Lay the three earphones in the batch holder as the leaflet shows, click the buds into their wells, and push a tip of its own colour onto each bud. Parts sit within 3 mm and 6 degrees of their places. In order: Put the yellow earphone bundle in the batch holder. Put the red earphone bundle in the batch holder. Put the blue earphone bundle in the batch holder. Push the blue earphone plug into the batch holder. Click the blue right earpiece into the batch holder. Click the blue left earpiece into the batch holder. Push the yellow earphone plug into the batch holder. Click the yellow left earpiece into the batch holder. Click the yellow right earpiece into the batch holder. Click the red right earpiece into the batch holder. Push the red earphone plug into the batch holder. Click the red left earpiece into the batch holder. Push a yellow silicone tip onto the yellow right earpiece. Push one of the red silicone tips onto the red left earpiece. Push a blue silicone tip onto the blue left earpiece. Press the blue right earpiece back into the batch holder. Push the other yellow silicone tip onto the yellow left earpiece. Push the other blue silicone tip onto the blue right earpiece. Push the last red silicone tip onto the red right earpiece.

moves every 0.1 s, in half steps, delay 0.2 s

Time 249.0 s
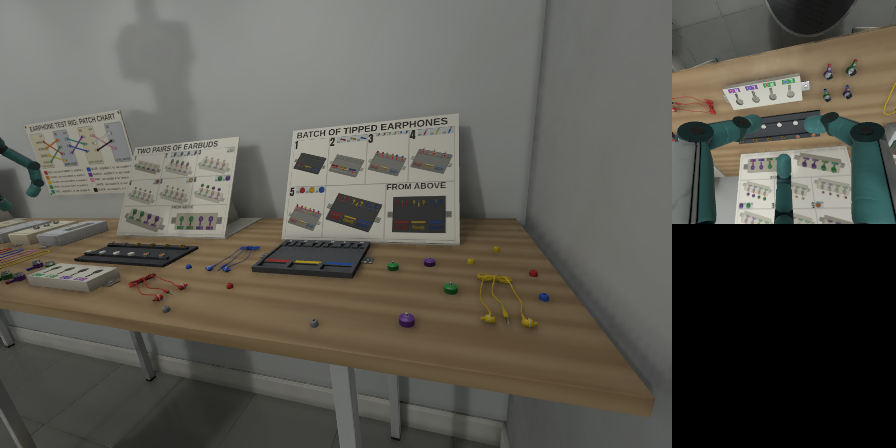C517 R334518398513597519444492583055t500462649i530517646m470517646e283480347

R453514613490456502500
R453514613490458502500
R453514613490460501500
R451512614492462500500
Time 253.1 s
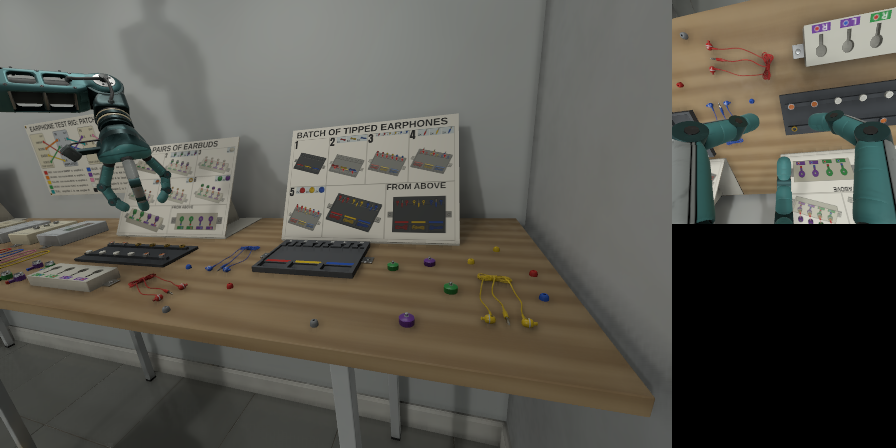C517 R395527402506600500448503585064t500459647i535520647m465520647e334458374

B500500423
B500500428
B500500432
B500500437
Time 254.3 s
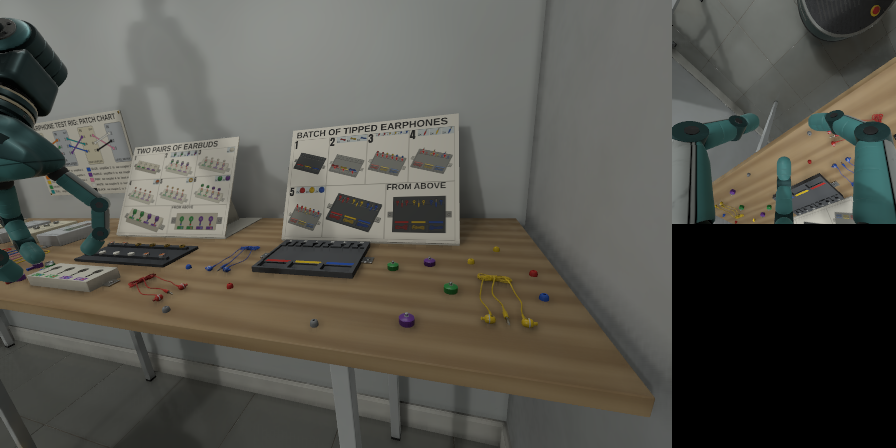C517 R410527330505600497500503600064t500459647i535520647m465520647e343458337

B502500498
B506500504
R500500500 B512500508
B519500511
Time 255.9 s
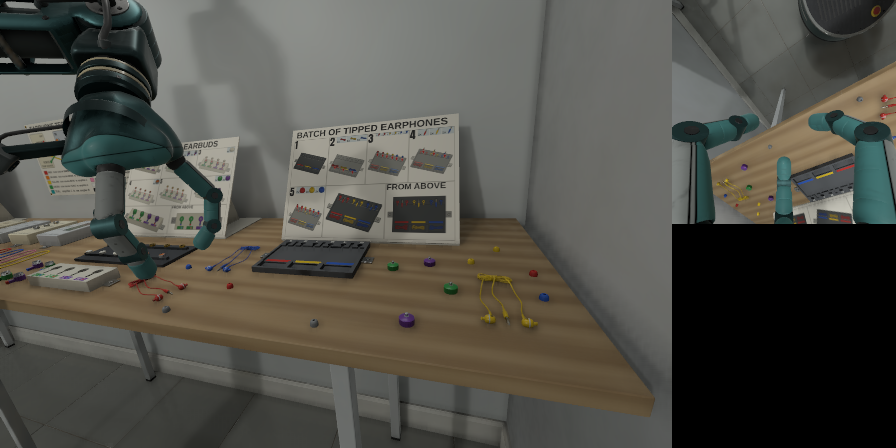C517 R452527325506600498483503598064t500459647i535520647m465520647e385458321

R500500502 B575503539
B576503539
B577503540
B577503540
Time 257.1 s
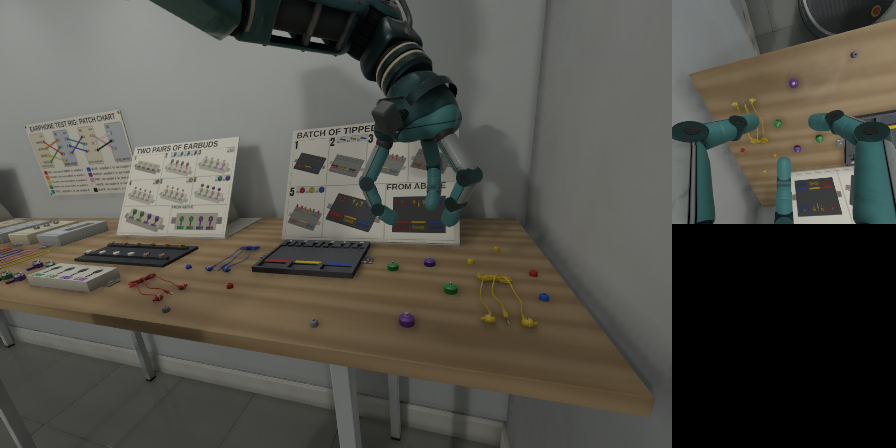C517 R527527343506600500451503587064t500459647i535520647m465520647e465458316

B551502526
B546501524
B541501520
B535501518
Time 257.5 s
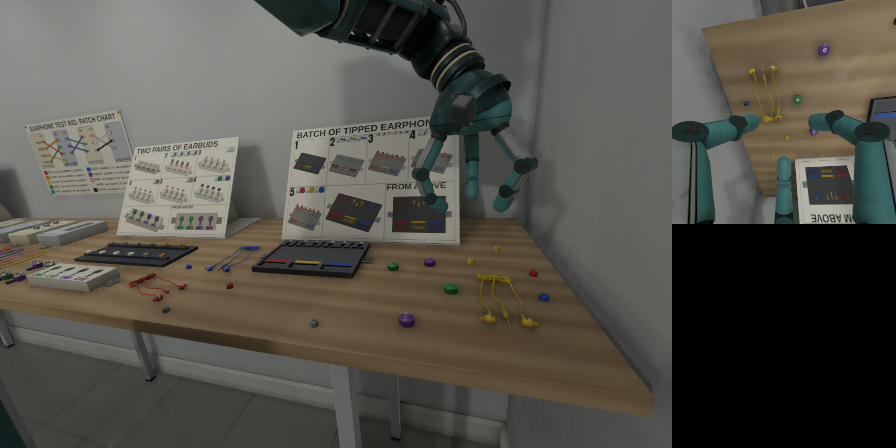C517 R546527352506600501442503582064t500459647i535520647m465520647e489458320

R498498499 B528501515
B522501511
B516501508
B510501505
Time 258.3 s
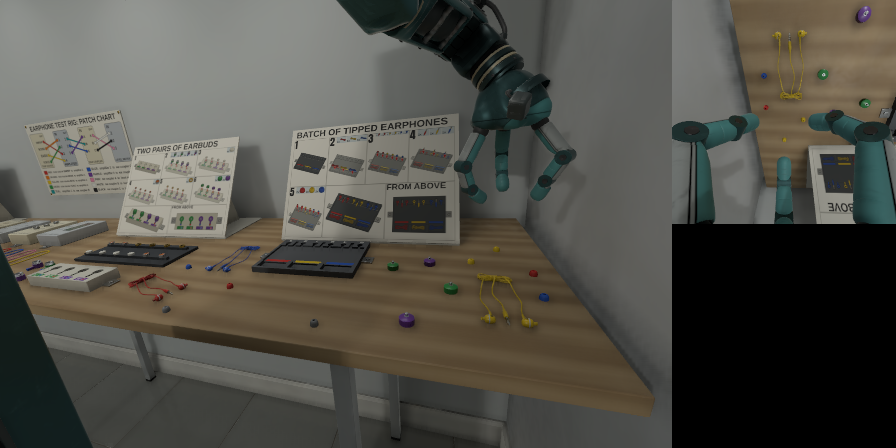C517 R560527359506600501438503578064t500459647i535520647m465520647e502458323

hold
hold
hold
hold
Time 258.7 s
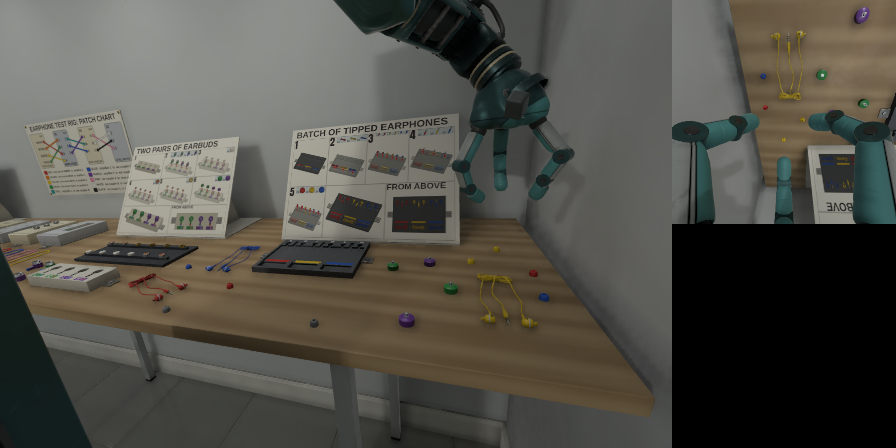C517 R559527359506600501438503578064t500459647i535520647m465520647e502458323

hold
R500502500 B500500500
R500510500e500512500
R500526500e500528500
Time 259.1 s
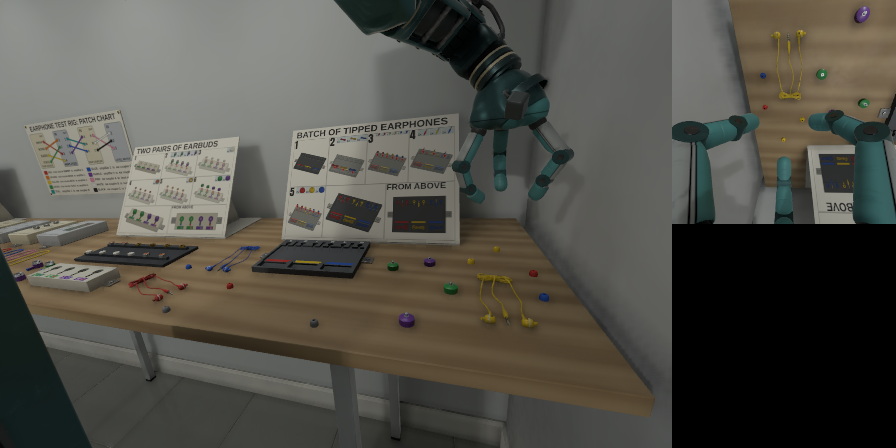C517 R559527359506600501438503578064t500459647i535520647m465520647e502458323

R500542500e500540500
R500554500e500542502
R500552500e500542502
R500548500e500542500
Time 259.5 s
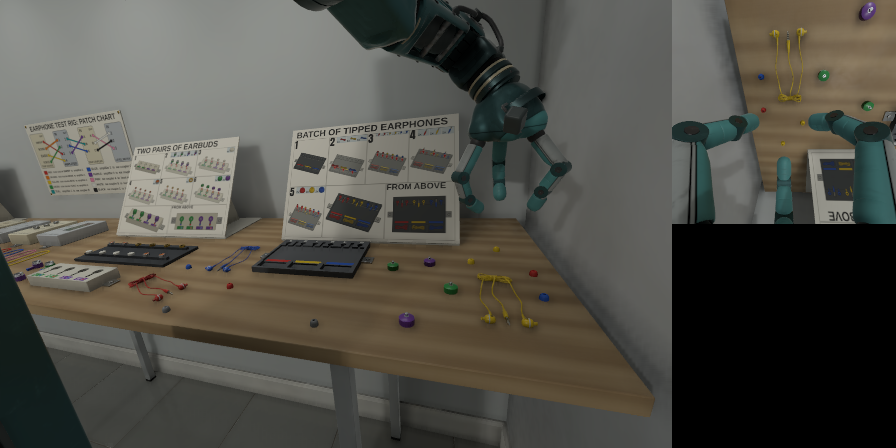C517 R559532359506600501438503578064t500459647i535520647m465520647e502463323

R500540500e500542500
R500538500e500542500
R500540500e500544500
R500542500e500544500
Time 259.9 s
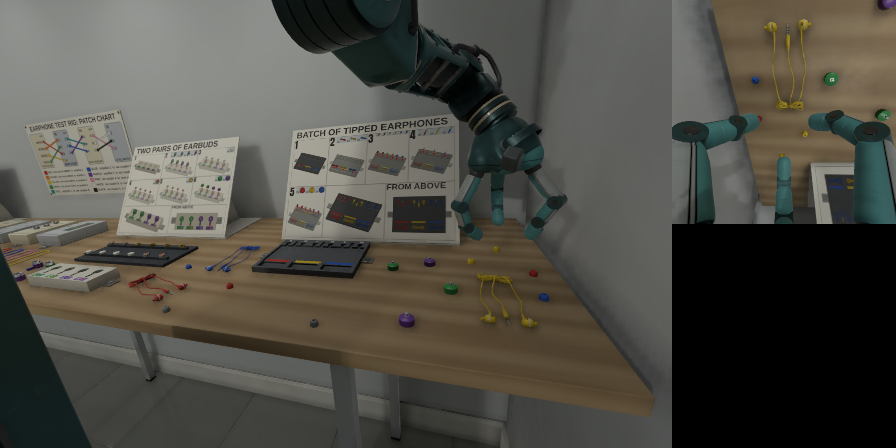C517 R559542359506600501438503578064t500459647i535520647m465520647e502472324

R500534500e498546499
R500520500e497534497
hold
hold
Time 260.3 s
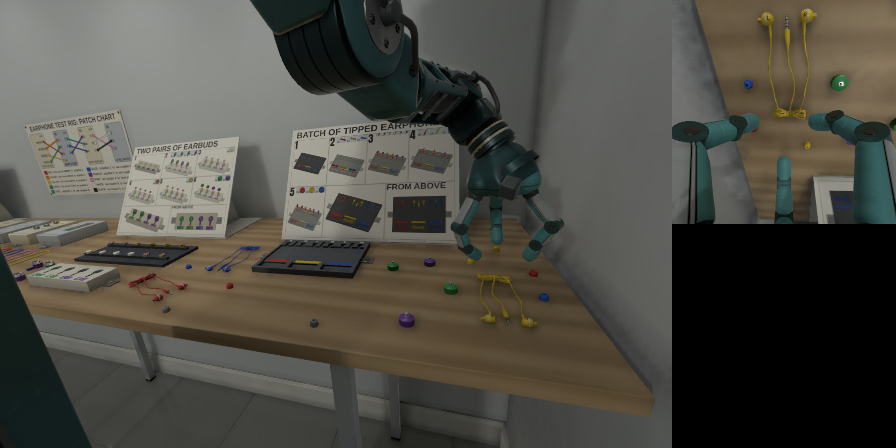C517 R559551359506600501438503578064t500459647i535520647m465520647e502481323

R500500498
hold
hold
R498514507500498500500
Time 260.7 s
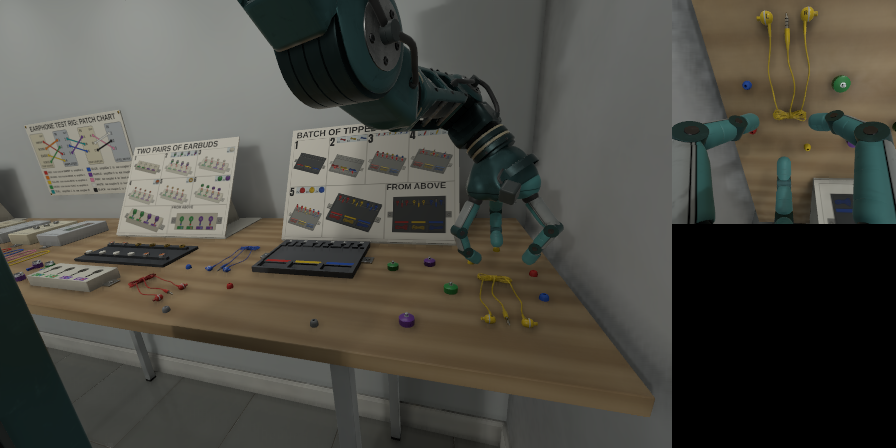C517 R559551359506600501438503578064t500459647i535520647m465520647e502483323

R493536514500494500500
R492546517500492500500
R496540509
R501524504
R502510500
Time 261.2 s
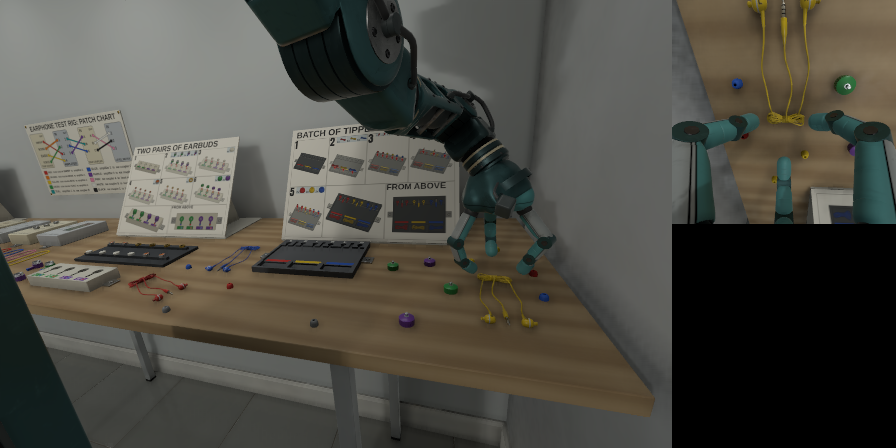C517 R558557361506600501435503576064t500459647i535520647m465520647e502481326

R500502500500498500500
hold
hold
hold
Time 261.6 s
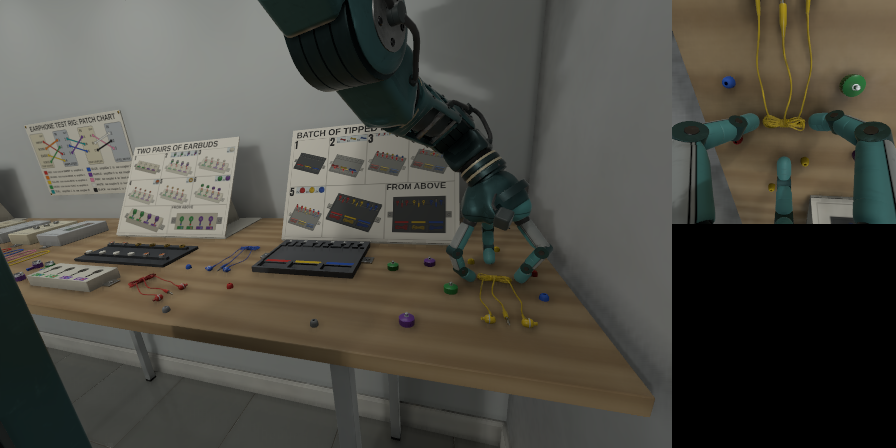C517 R558560362506600501434503575064t500459647i535520647m465520647e504479327

R500502498
R500504498
hold
R502504500
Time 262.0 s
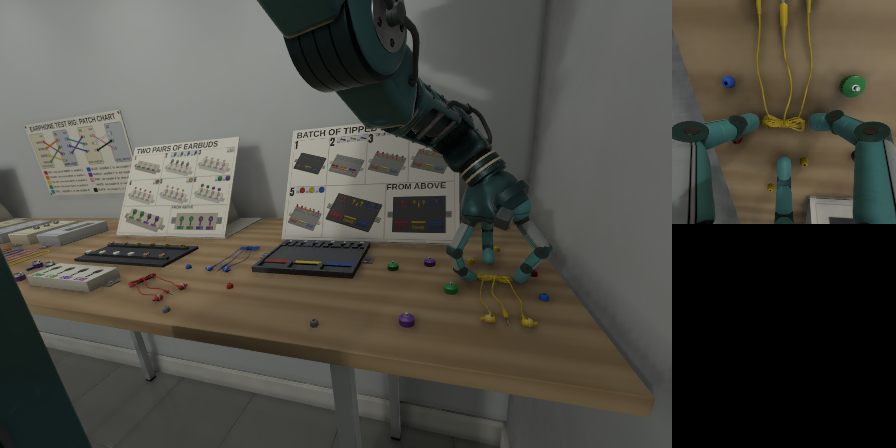C517 R558560362506600501434503575064t500459647i534520647m465520647e503479327

hold
hold
hold
R500510500t500504495i495497494m505497493
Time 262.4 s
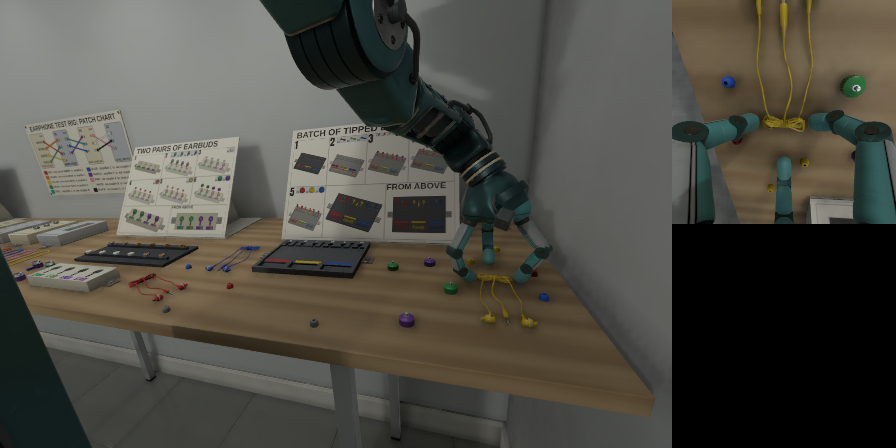C517 R558560362505600501434503575064t500459647i535520647m465520647e504478328

R499514502t500506492i495497493m509495489
R500514502i495497493m504498493
R500510502i496498495m503498496
R500508500t500501501i499500500m499501500
R500506500t500499505i497498501m502499499
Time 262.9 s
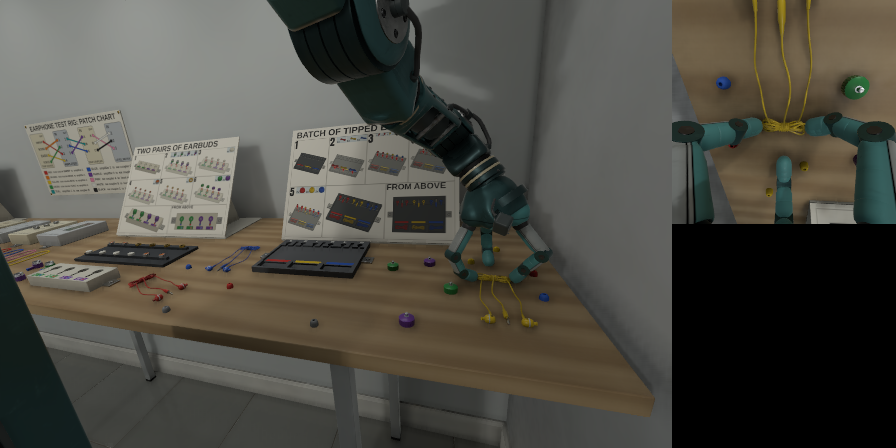C517 R558562362505600501434503575051t500465640i530517640m472516638e505477329

Rt500501505i496498501m504498499
hold
Rt500504498i494496495m505497497
Rt500505496
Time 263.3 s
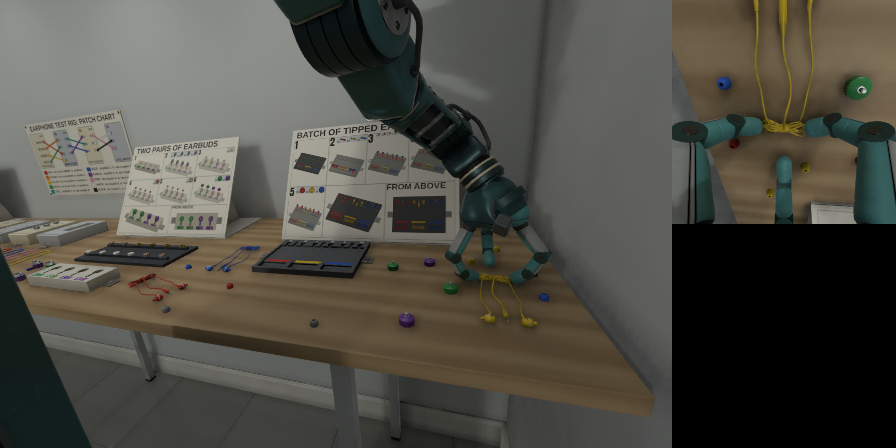C517 R558562362507600501434504575050t500465642i529517640m473515638e505475330

R499510502502500501500t500505496m503498498
Ri496497498
R498506500
R498502500
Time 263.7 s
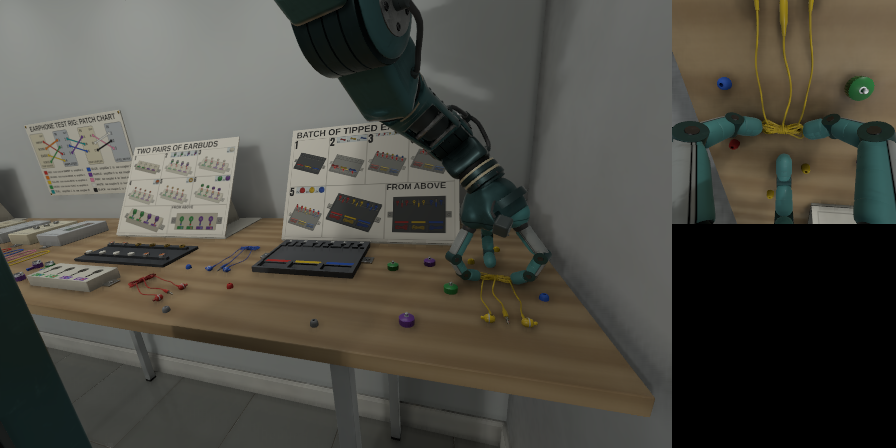C517 R558563362507600501434504575045t500465640i527516637m478513635e505475330

R499490496
R498474490
R496452483
R494434475
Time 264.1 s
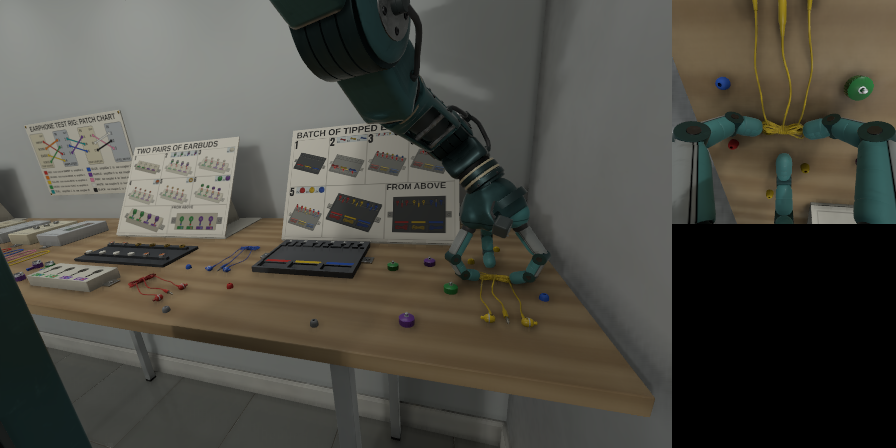C517 R558562362506600501434503575044t500465640i527516637m479512635e503480326

R491426471
R491428473
R492436477
R493446481
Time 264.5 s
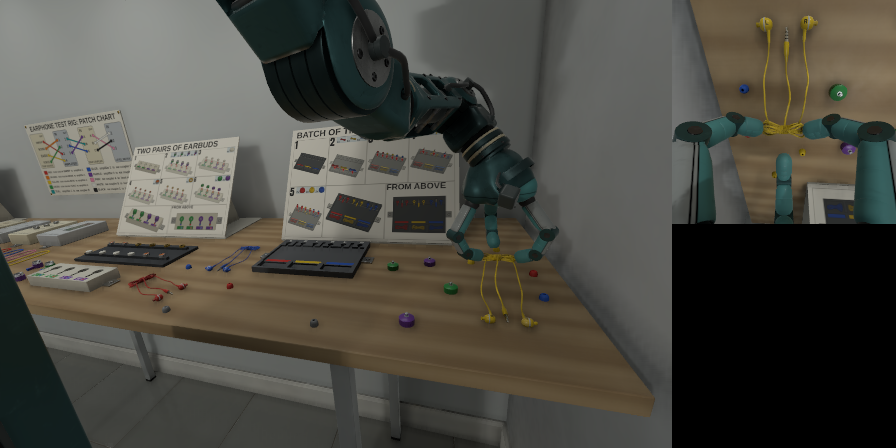C517 R557550357507600502434503575044t500466640i528516637m479512635e498487320

R497468488t500505498i496497498
hold
R500500498
hold
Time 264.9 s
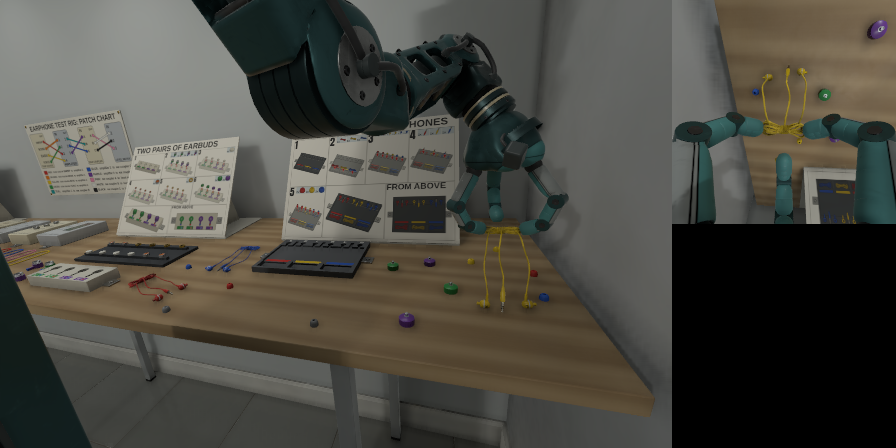C517 R555539354507600502434503575044t500466640i528516637m479512635e496489317

hold
hold
hold
hold
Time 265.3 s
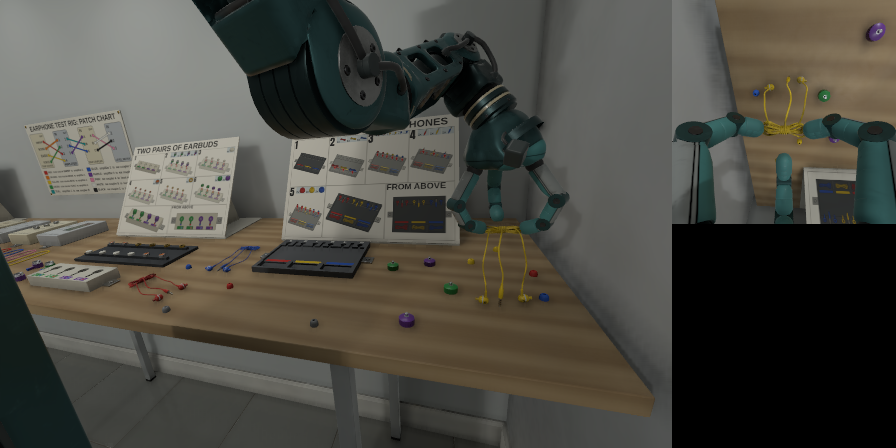C517 R555539353506600502434503575044t500466640i528516637m479512635e496489317

hold
hold
R489470507512508491500
R474446513527516483500
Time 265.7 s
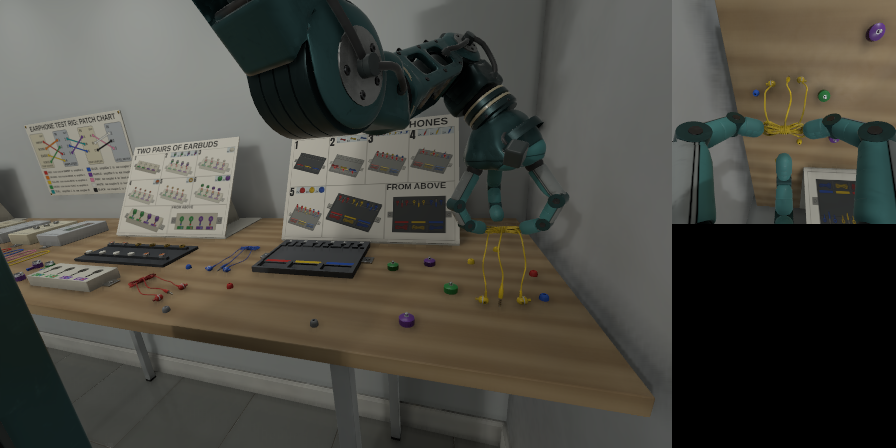C517 R555539353506600502434503575044t500466640i528516637m479512635e496489317

R456456522540530479500
R443482527547542484500
R442498530551550491500
R446502530555550496500
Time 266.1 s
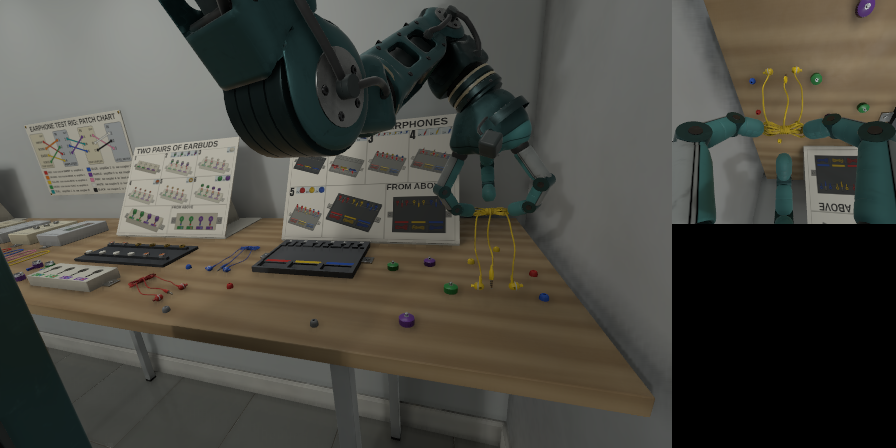C517 R549531357520596520447493584044t500466640i528516637m479512635e488495310

R450504529554550503500
R449502528554548511500
R451502527552548518500
R451502527550550524500
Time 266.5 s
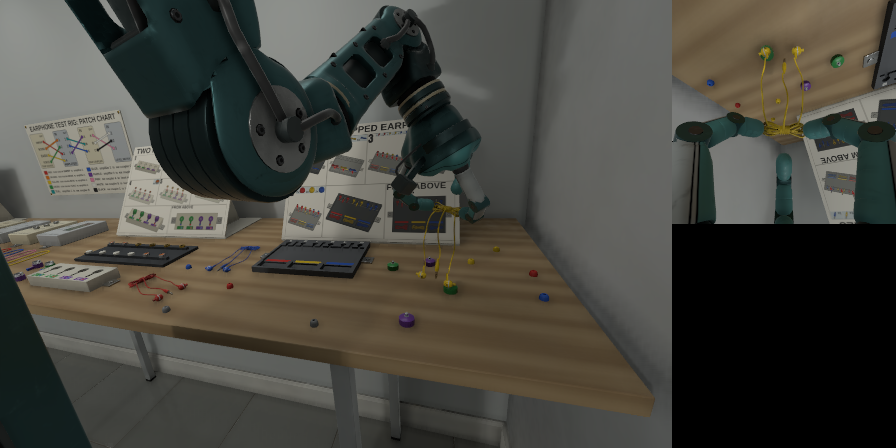C517 R540531364533584543474464590044t500466640i528516637m479512635e481499304

R454502528545548532500
R454502528541548537500
R454500530536548542500
R454500530531548548500
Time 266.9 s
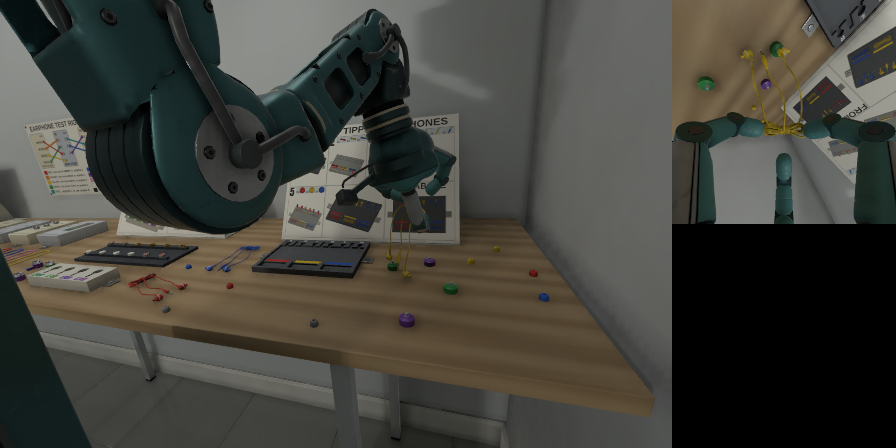C517 R528531371539571559518432571044t500466640i528516637m479512635e475502297

R454500530524548552500
R456500530516548554500
R458498529508548556500
R460498529504548555500
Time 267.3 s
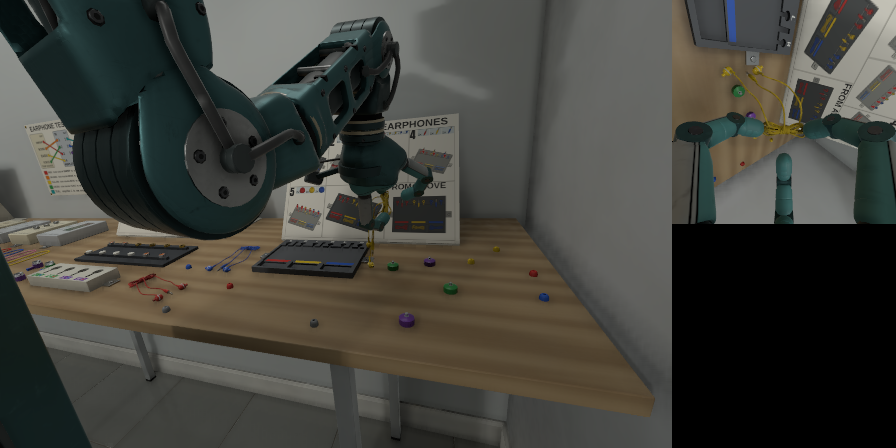C517 R518531377536572560562434542044t500466640i528516637m479512635e476502298

R460500529497548554500
R462500528491550554500
R462498530484550552500
R460498529480550551500
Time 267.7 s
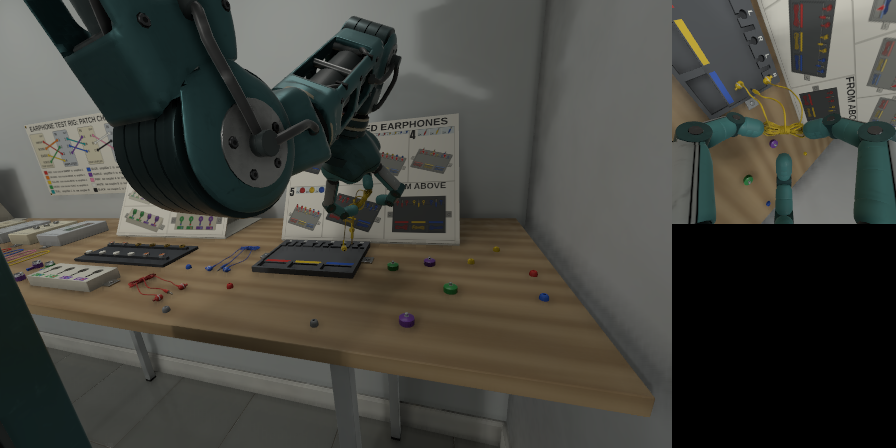C517 R510532382527582551590460517044t500466640i528516637m479512635e478500303

R460498529477552547500
R458498529474554544500
R455500532473556538500
R451500535472558534500
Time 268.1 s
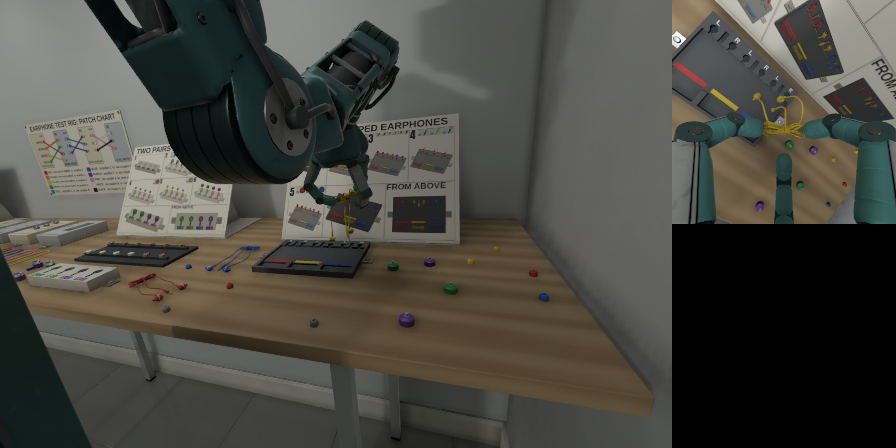C517 R502532388511594532599494484044t500466640i528516637m479512635e482496312

R447500536474558527500
R447500536476554521500
R450500531483544513500
R459500525489532507500
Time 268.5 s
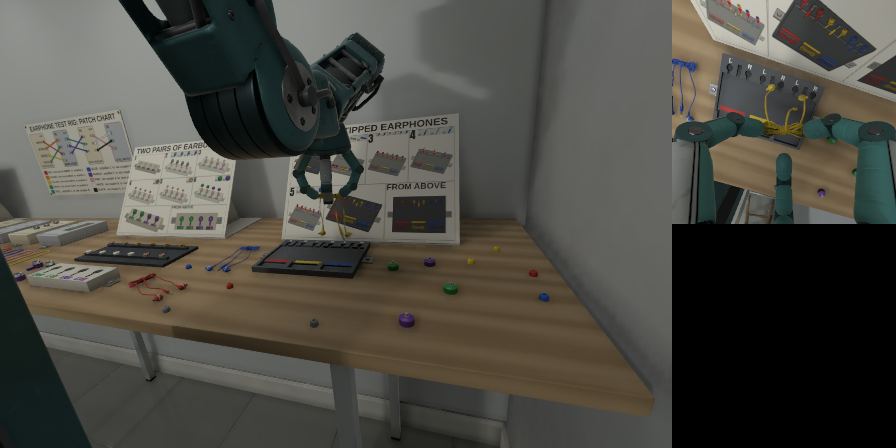C517 R491532395495599511583510445044t500466640i528516637m479512635e482492320

R477498514495518503500
hold
hold
hold
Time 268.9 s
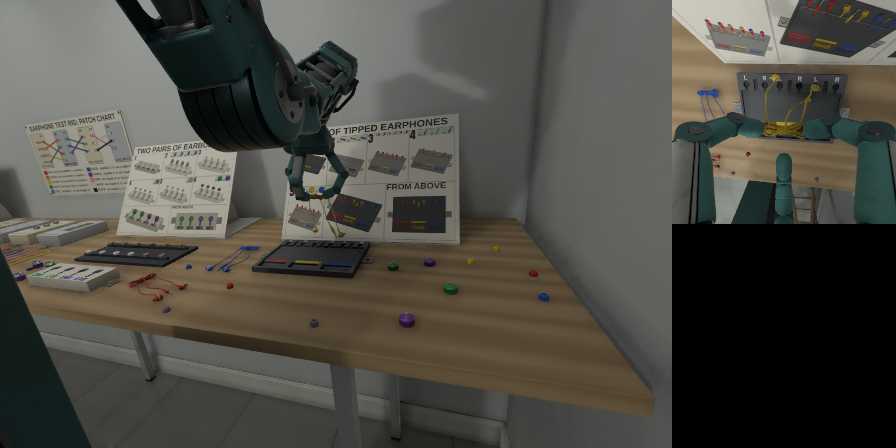C517 R483532400490599503566509425044t500466640i528516637m479512635e479491324

hold
hold
hold
hold
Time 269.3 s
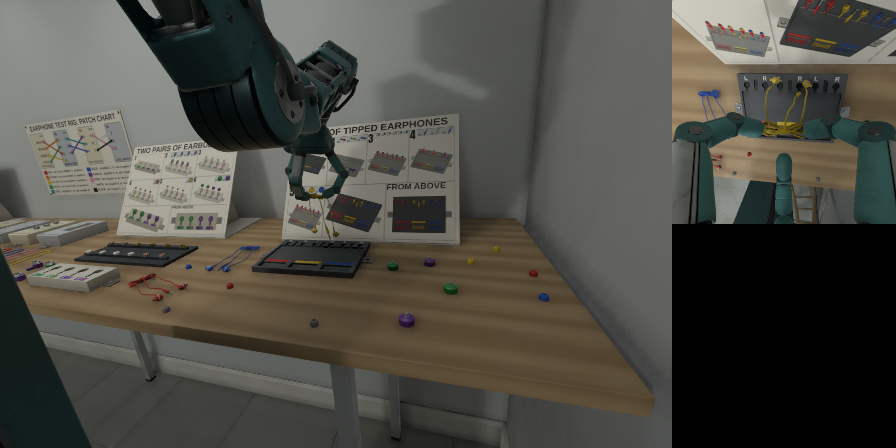C517 R483532400490599503566509426044t500466640i528516637m479512635e479491324

hold
hold
hold
hold
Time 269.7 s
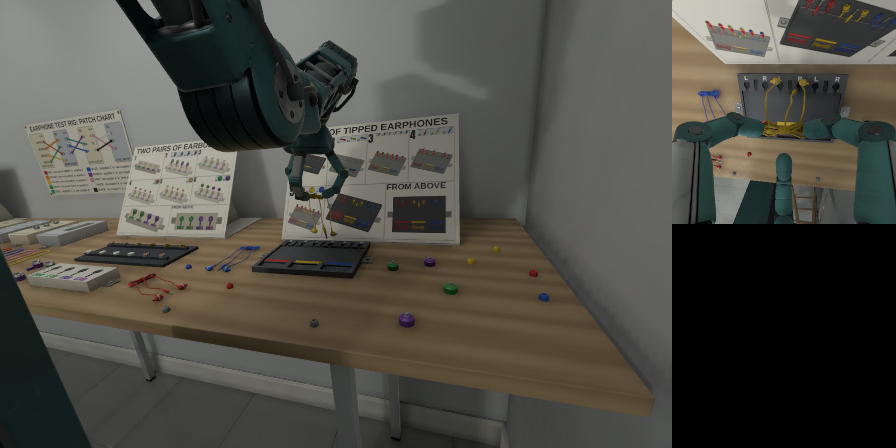C517 R483532400490599503566509426044t500466640i528516637m479512635e479491324

hold
hold
hold
hold
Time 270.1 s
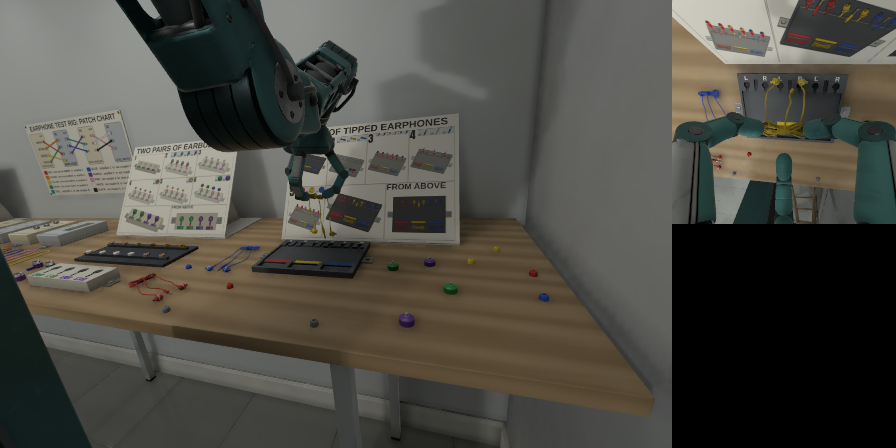C517 R483532400490599503566509426044t500466640i528516637m479512635e479491324

hold
hold
hold
hold
